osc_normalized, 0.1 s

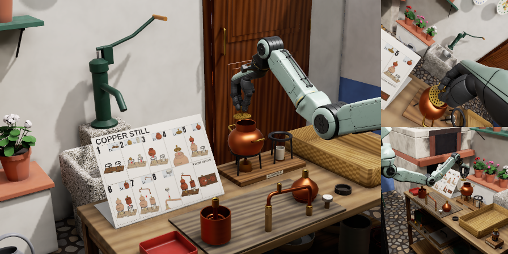R 581 616 1131, 0 1 -100, 65 76 1, 3, tips 20 45 148, 31 66 149, 8 67 149, -13 51 68. Base. Camera -1153 192 1706, 88 32 -34, 33 -94 -3

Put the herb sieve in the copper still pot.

[0.066, -0.008, -0.039, 0.000, 0.002, 0.003, 1.00, 0.000, 0.000, 0.000, 0.000, 0.000, 0.000, 0.000, 0.000, 0.000, 0.000, 0.000, 0.000, 0.000, 0.000, 0.000]
